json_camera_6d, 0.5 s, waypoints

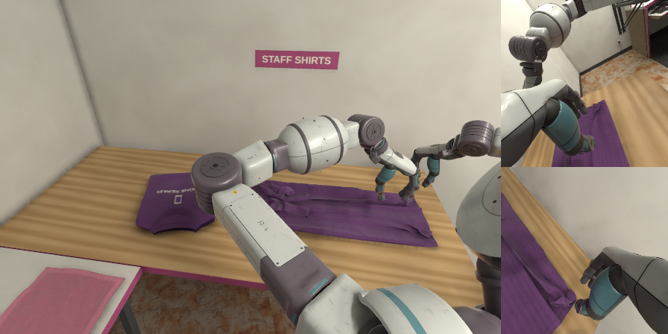R 620 40 1132, 1 83 56, -25 -54 80, 36, tips 21 30 153, 30 86 155, 6 86 155. L 446 88 969, 5 85 53, -100 5 2, 51, tips 21 -23 153, 30 -94 154, 6 -94 155. Base. Camera 1573, -2 -84 -54
{"right": {"position": [0.620, 0.040, 1.132], "rotation": [-0.969, 0.145, -0.200, -0.247, -0.540, 0.805], "gripper": 0.036, "thumb": [0.021, 0.030, 0.153], "index": [0.030, 0.086, 0.155], "middle": [0.006, 0.086, 0.155]}, "left": {"position": [0.446, 0.088, 0.969], "rotation": [0.011, 0.528, -0.849, -0.999, 0.049, 0.017], "gripper": 0.051, "thumb": [0.021, -0.023, 0.153], "index": [0.030, -0.094, 0.154], "middle": [0.006, -0.094, 0.155]}, "base": [0.000, 0.000, 0.000]}

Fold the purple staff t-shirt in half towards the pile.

{"right": {"position": [0.679, 0.048, 1.119], "rotation": [-0.985, 0.105, -0.136, -0.172, -0.548, 0.818], "gripper": 0.036, "thumb": [0.021, 0.029, 0.153], "index": [0.030, 0.085, 0.154], "middle": [0.006, 0.086, 0.154]}, "left": {"position": [0.494, 0.089, 0.967], "rotation": [-0.064, 0.525, -0.848, -0.996, 0.016, 0.085], "gripper": 0.051, "thumb": [0.021, -0.022, 0.153], "index": [0.030, -0.094, 0.154], "middle": [0.006, -0.094, 0.155]}, "base": [-0.001, 0.000, 0.069]}
